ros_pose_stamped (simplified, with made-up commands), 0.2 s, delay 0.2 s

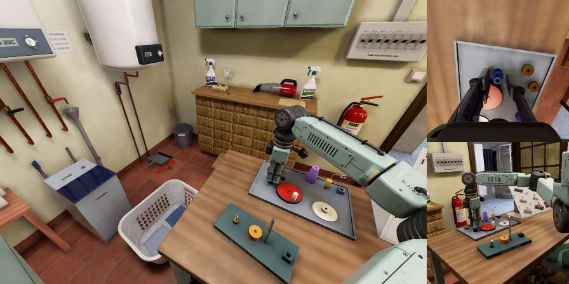R 740 56 894, 0 0 -100, 99 11 0, 32. Base. Camera 233 43 1356, 72 40 -57, 49 -87 0
pose: {position: {x: 0.7403, y: 0.0560, z: 0.8940}, orientation: {x: -0.667, y: -0.745, z: 0.000, w: 0.001}}
gripper: {position: 0.0323}
base: {forward: 0.0000, left: 0.0000, turn_left: 0.000}

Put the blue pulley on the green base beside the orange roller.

pose: {position: {x: 0.7405, y: 0.0557, z: 0.8899}, orientation: {x: -0.667, y: -0.745, z: -0.001, w: 0.001}}
gripper: {position: 0.0104}
